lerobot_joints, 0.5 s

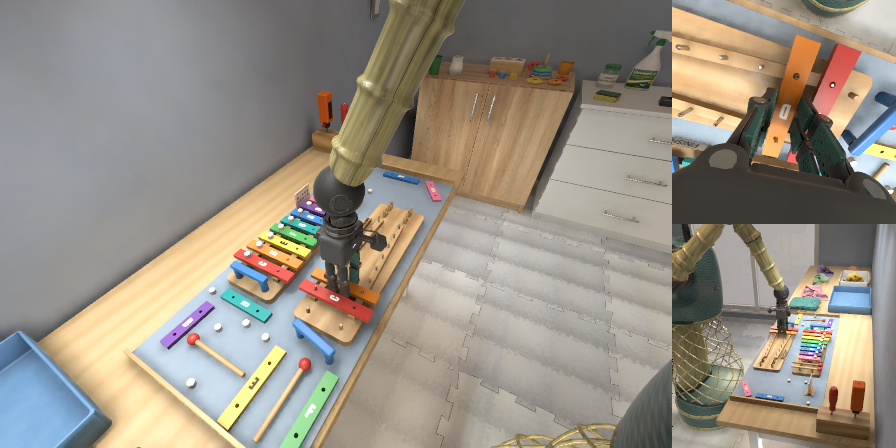R joints 135 -4 19 114 -28 -24 35, 642 -38 64, 0 0 -100, -12 99 0, 28. Torso joints 591. Base. Camera 371 293 581, 50 -58 -64, -78 -62 -5
{"j1.pos": 134.9, "j2.pos": -3.6, "j3.pos": 19.3, "j4.pos": 114.1, "j5.pos": -27.9, "j6.pos": -24.5, "j7.pos": 34.9, "grip.pos": 25, "t1.pos": 590.8, "forward.pos": 0.0, "left.pos": 0.0, "turn_left.pos": 0.0}

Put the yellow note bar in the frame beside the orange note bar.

{"j1.pos": 135.9, "j2.pos": -2.9, "j3.pos": 25.4, "j4.pos": 111.8, "j5.pos": -31.2, "j6.pos": -30.6, "j7.pos": 26.0, "grip.pos": 36, "t1.pos": 590.7, "forward.pos": 0.0, "left.pos": 0.0, "turn_left.pos": 0.0}
